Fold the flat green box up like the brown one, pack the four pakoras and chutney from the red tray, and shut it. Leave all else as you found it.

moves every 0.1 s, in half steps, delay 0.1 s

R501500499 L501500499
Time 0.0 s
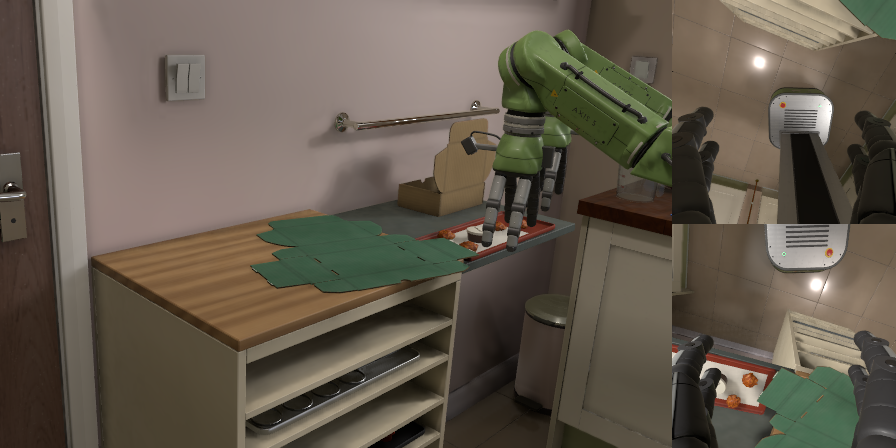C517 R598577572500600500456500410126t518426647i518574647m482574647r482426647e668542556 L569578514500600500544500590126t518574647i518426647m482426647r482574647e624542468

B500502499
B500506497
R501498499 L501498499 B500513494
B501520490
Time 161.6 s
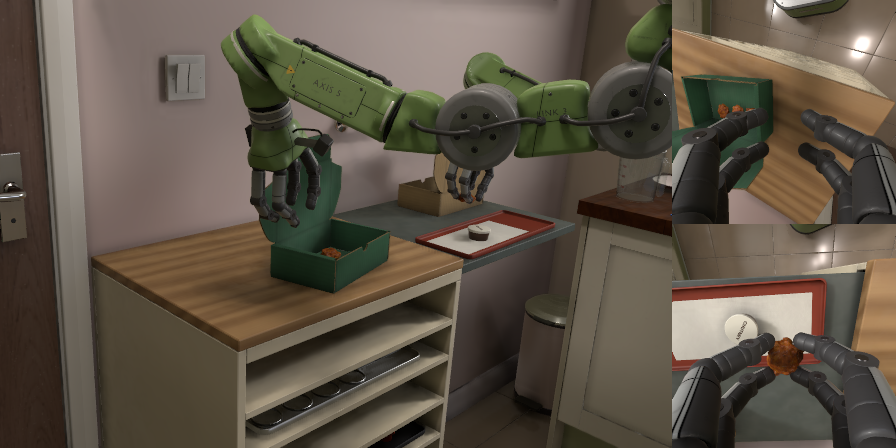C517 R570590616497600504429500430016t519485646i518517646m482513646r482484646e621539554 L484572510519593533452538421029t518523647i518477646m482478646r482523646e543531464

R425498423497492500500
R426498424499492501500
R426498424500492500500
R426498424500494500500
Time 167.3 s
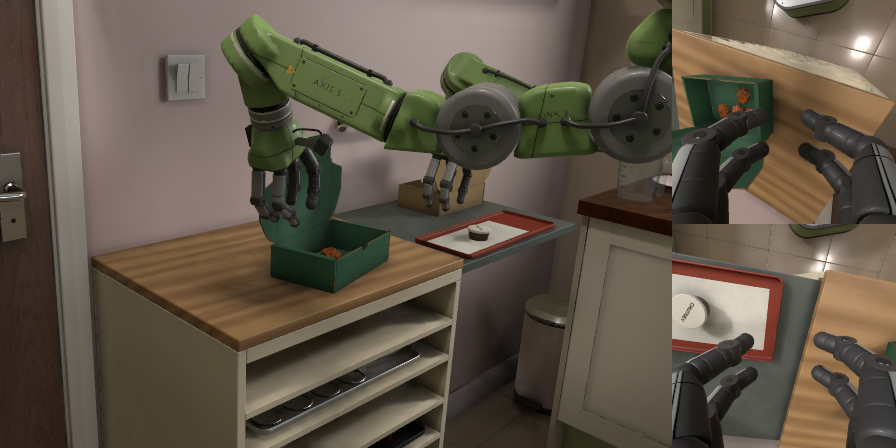C517 R560590606496600502445500417054t519465646i518535646m482535647r482465647e618539551 L484572510519593533452538421029t518523647i518477646m482478646r482523646e543530463

R575510572
R574512570503502500500
R574512570503504500500
R570512566
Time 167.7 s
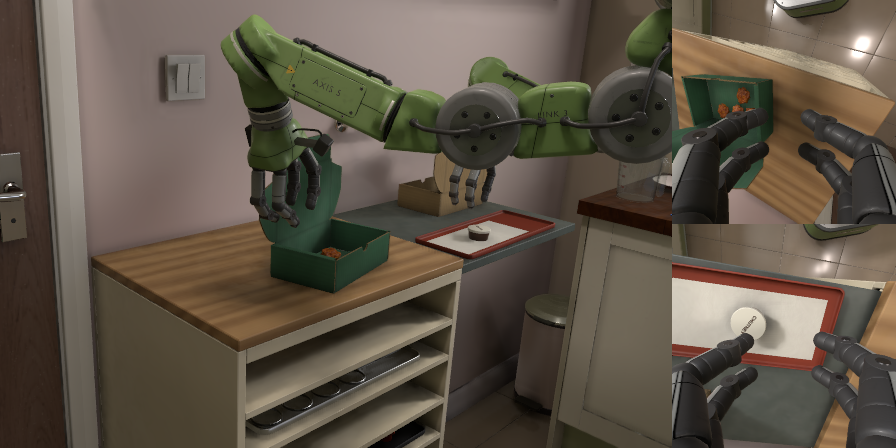C517 R576593622496600503444500417054t519465646i518535646m482535647r482465647e622540556 L484572510519593533452538421029t518523647i518477646m482478646r482523646e543530463

R542506540
R514500511
hold
hold
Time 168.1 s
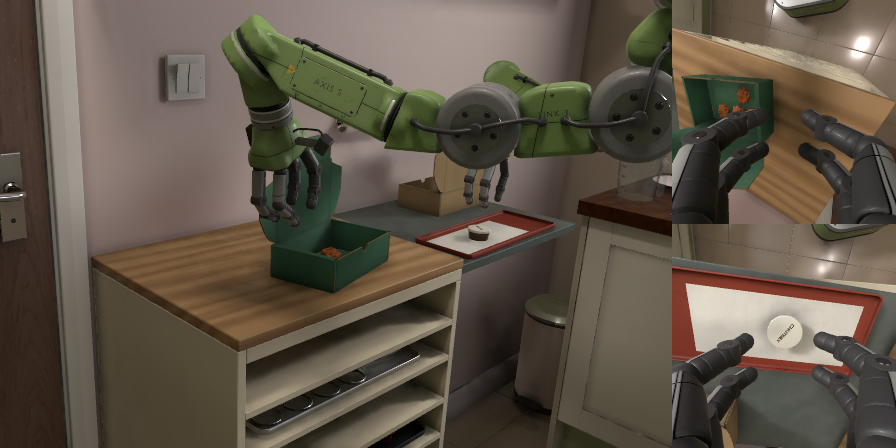C517 R584594630496600503443500418054t519465646i518535646m482535647r482465647e623541560 L484572510519593533452538421029t518523647i518477646m482478646r482523646e543530463

R500498497
hold
hold
R499498499
hold
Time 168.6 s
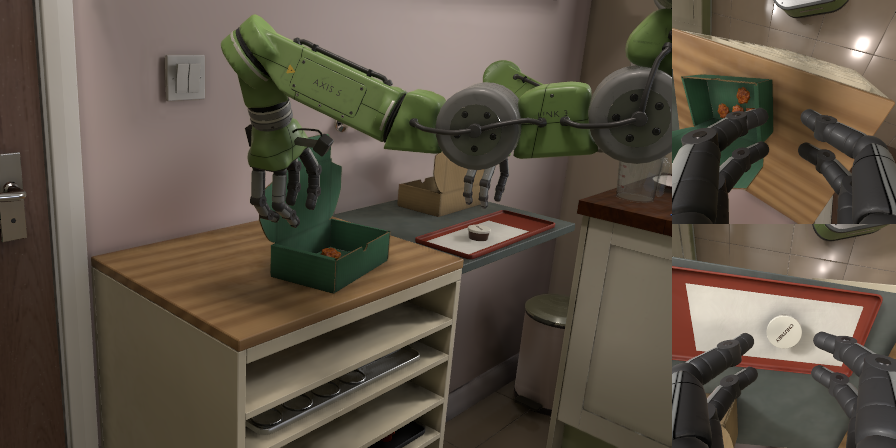C517 R584594630496600504443501418054t519465646i518535646m482535647r482465647e623541560 L484572510519593533452538421029t518523647i518477646m482478646r482523646e543530463

hold
hold
R501522499
R500546500
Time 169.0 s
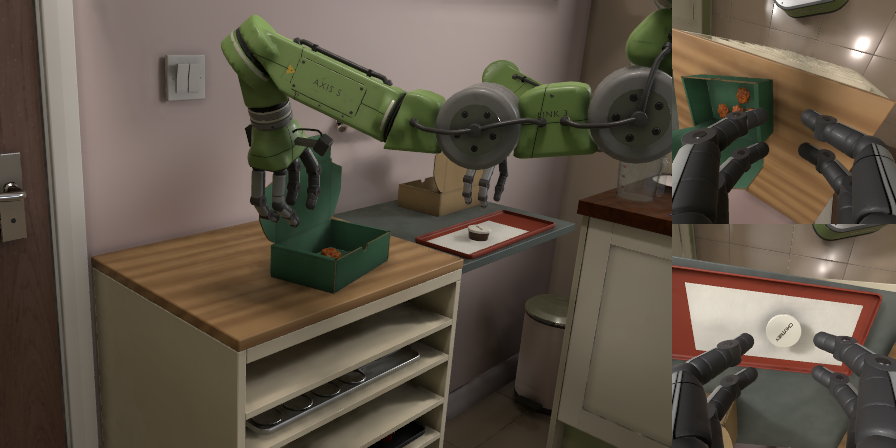C517 R584596630496600504443501418054t519465646i518535646m482535647r482465647e623542560 L484572510519593533452538421029t518523647i518477646m482478646r482523646e543530463

R499554501
R499548501
R501546499
R501542499
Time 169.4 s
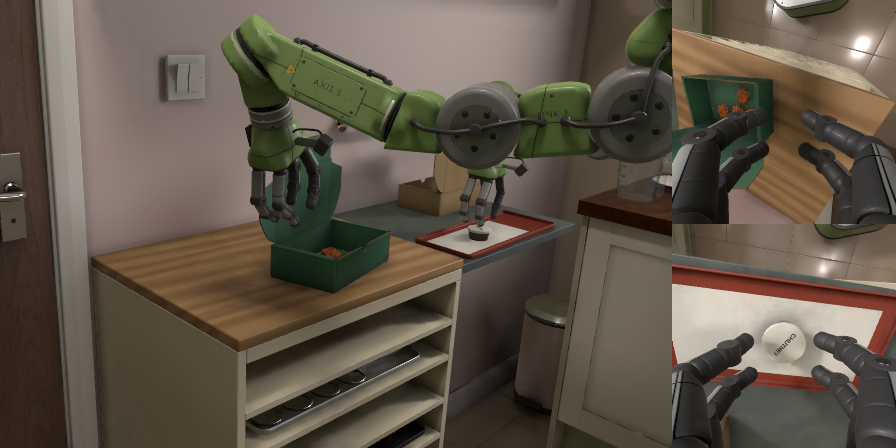C517 R583606630496600503443500418054t519465646i518535646m482535647r482465647e623544560 L484572510519593533452538421029t518523647i518477646m482478646r482523646e543530463

R501538499
R503532497
R503518497
R501504499
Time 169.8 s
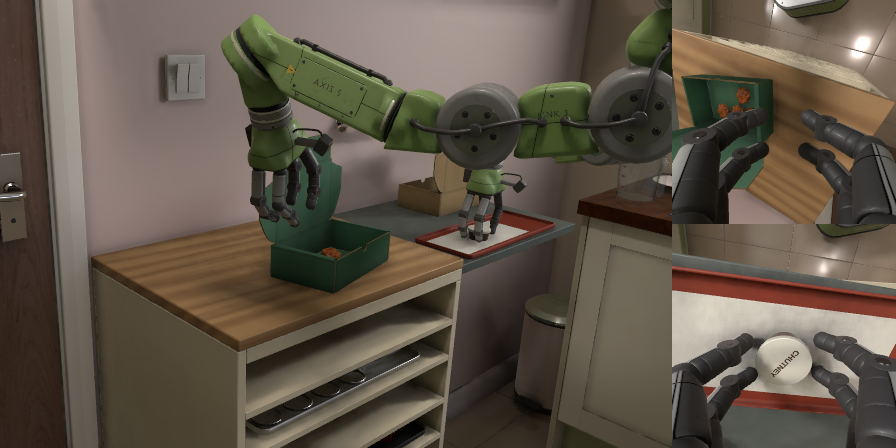C517 R583614630496600503443500418054t519465646i518535646m482535647r482465647e623547560 L484572510519593533452538421029t518523647i518477646m482478646r482523646e543530463

hold
Rt500502500i500498500m500497500r500503500
Rt500505500i500495500m500495500r500505500
Rm500495500r500505500
Rt500504500i500495500m500495500r500505500
Rt500504500i500495500m500495500r500505500
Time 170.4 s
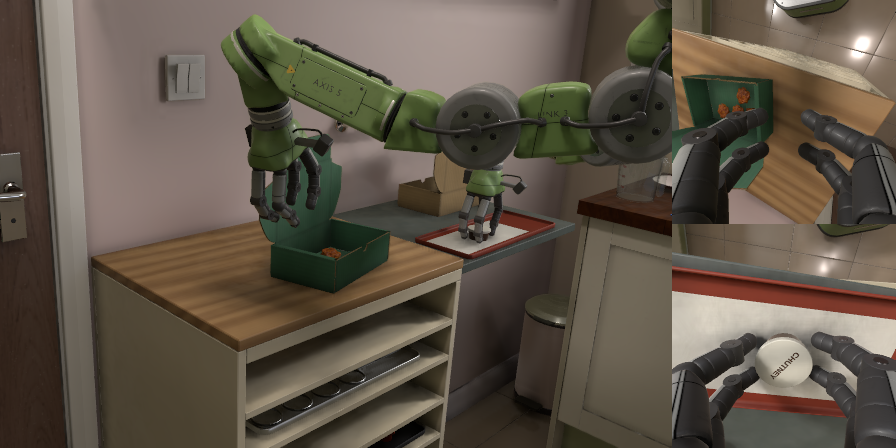C517 R583614630496600503443501418046t519469646i518532646m482531647r482469647e623547560 L484572510519593533452538421029t518523647i518477646m482478646r482523646e543530463

Rt500504500i500495500m500495500r500505500
Rt500504500i500495500m500495500r500505500
Rt500504500i500495500m500495500r500505500
Rt500504500i500496500m500495500r500505500
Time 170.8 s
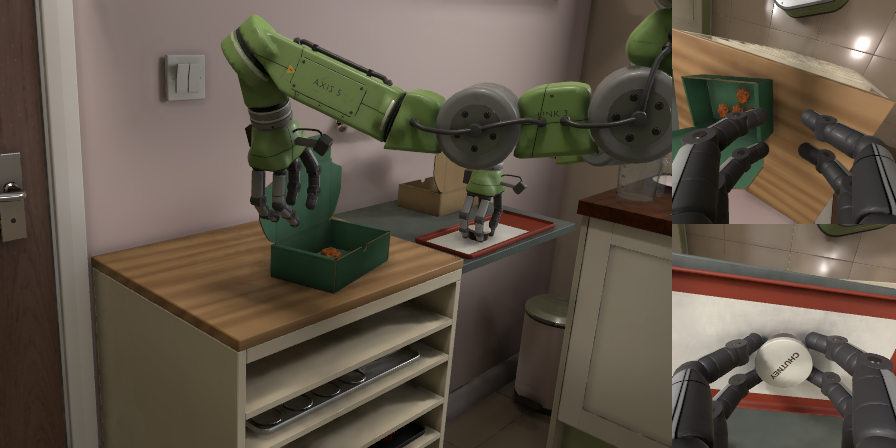C517 R583614630496600504443501418037t519473646i518527646m482526647r482474647e623547560 L484572510519593533452538421029t518523647i518477646m482478646r482523646e543530463

Rt500504500i500495500m500495500r500505500
Rt500504500i500495500m500495500r500505500
Rt500501500i500498500m500497499r500502499
Rt500504499i500493498m500492498r500507498
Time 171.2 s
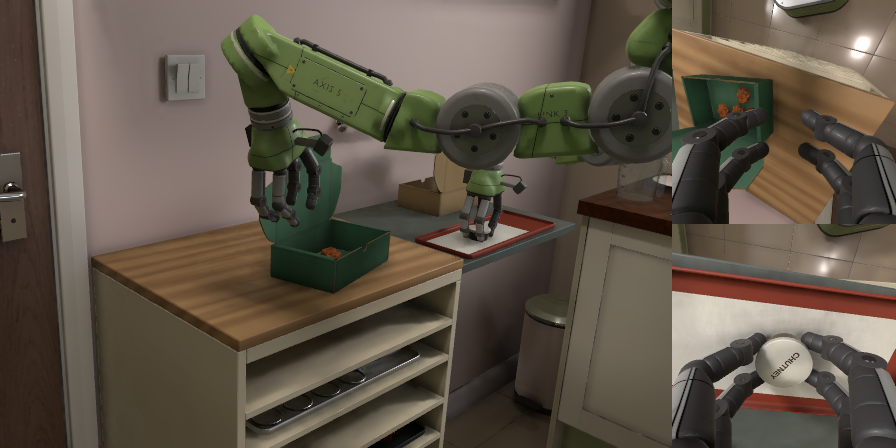C517 R583614630496600504443501418031t519477647i518524647m482522647r482478647e623547560 L484572510519593533452538421029t518523647i518477646m482478646r482523646e543530463

R501500499t500508497i500488496m500487495r500512495
R501498499t500509497i500487495m500486495r500514495
R501484499t499507498i500490497m500489497r500511497
R501468499t499505499i500492498m500492498r500508498
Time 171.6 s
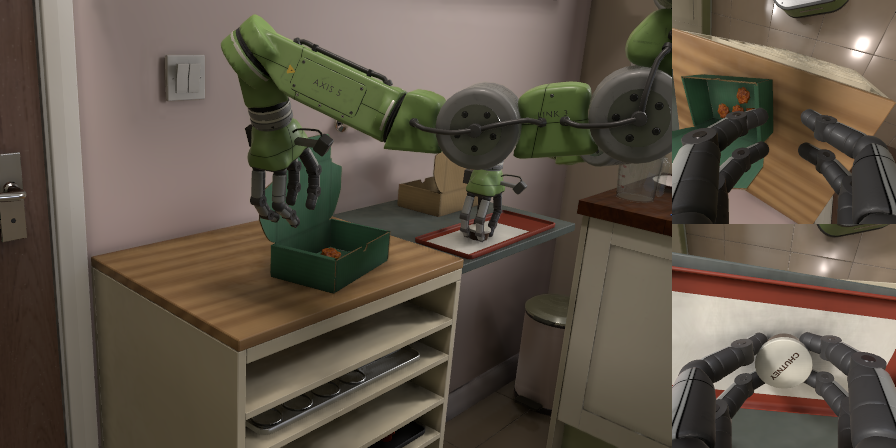C517 R583614630496600503443501418028t519478646i518522646m482520646r482479646e623547560 L484572510519593533452538421029t518523647i518477646m482478646r482523646e543530463

R501448499
R503438497
R501456499t500506498m500491497r500509497
Rt500507498i500490497m500490497r500510497
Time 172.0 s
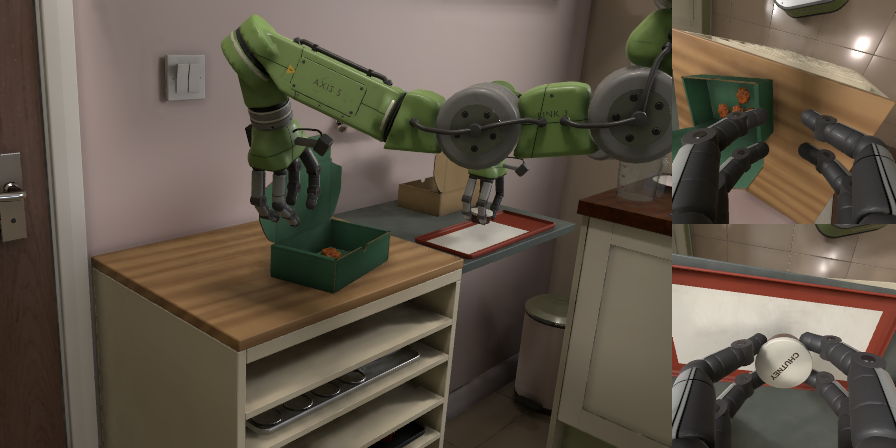C517 R583603630496600504443501418029t518477646i518522646m482521646r482479646e623544560 L484572510519593533452538421029t518523647i518477646m482478646r482523646e543530463

Rt500508497i500489496m500488496r500512496
Rt500508497i500488496
R496496493
R471480470m500488496
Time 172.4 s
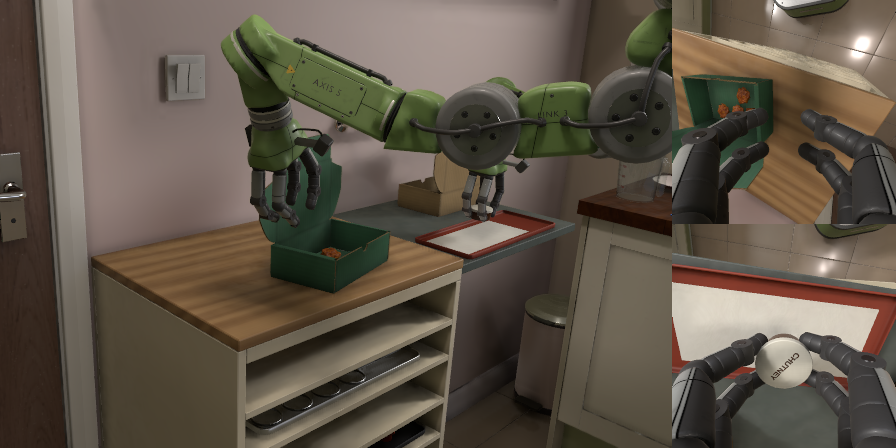C517 R583603630496600504443501418028t519478646i518522646m482520646r482480646e623544560 L484572510519593533452538421029t518523647i518477646m482478646r482523646e543530463

R445466445500498500500
R432460432
R429460430499498499500
R429466430
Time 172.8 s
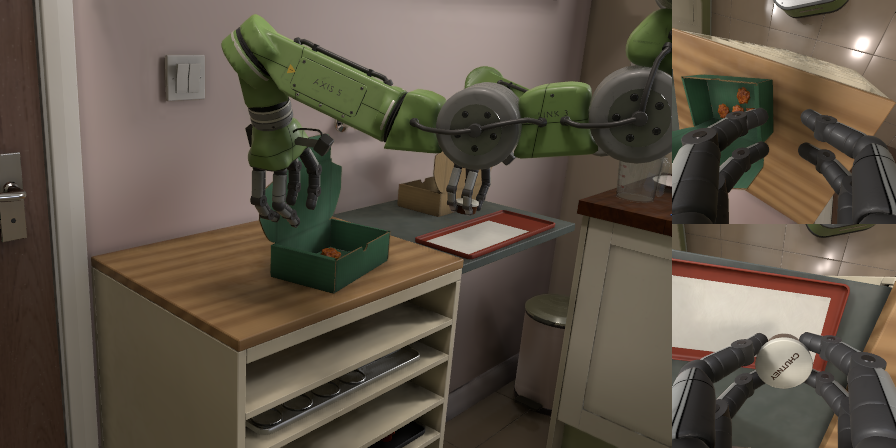C517 R571596619496600504444501417028t519478646i518522646m482520646r482480646e621542556 L484572510519593533452538421029t518523647i518477646m482478646r482523646e543530464

R428470431499496501500
R426476430499496501500
R427480428
R427488428497498500500
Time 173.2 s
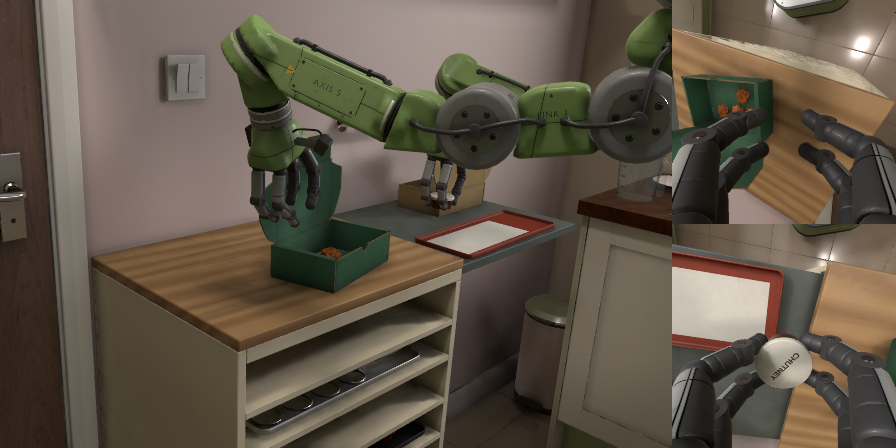C517 R554590604497600504445501416028t519478646i518522646m482520646r482480646e616538552 L484572510519593533452538421029t518523647i518477646m482478646r482523646e543530464

R425494428
R425496428499498501500
R427498428
R426500427499496501500
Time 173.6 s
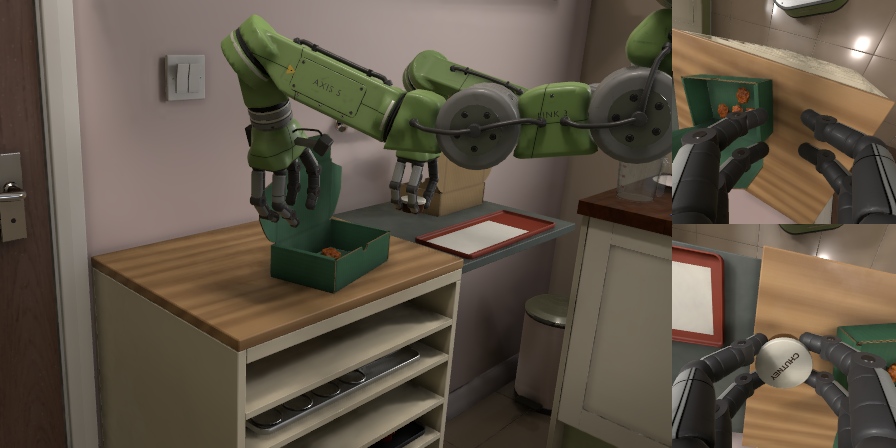C517 R537589588497600503446501416028t519478646i518522646m482520646r482480646e608536550 L484572510519593533452538421029t518523647i518477646m482478646r482523646e543530464

R425500428
R426500430
R427500428499498501500
R432502432
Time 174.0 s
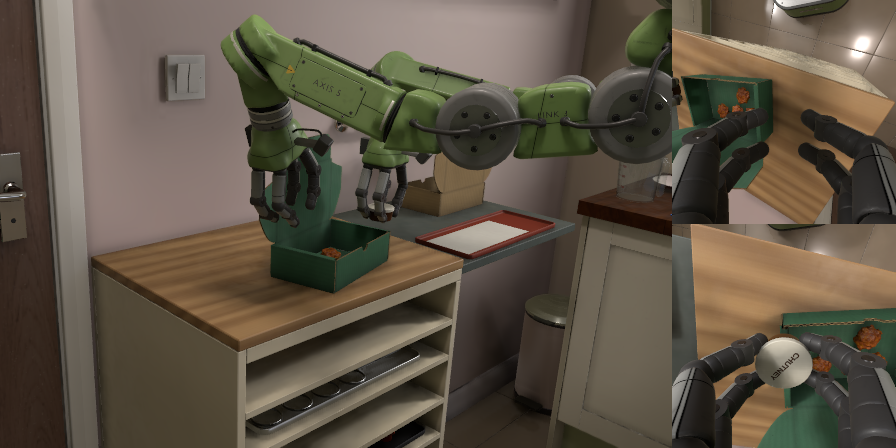C517 R520590572497600502448501415028t519478646i518522646m482520646r482480646e598532547 L484572510519593533452538421029t518523647i518477646m482478646r482523646e543530463

R441504443500498500500
R462510464500498500500
R484520482
R497552494
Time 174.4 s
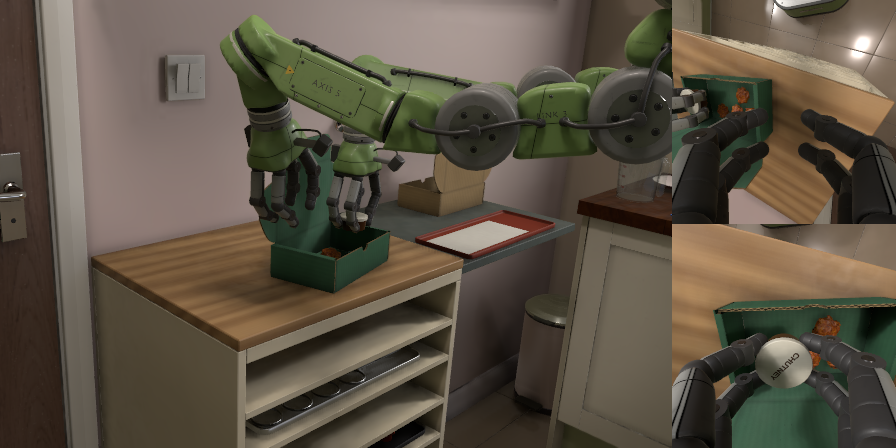C517 R509592562498600502449501414028t519478646i518522646m482520646r482480646e587529545 L484572510519593533452538421029t518523647i518477646m482478646r482523646e543530463

R503578500
R504564501500498503500
R504538501
R501522501
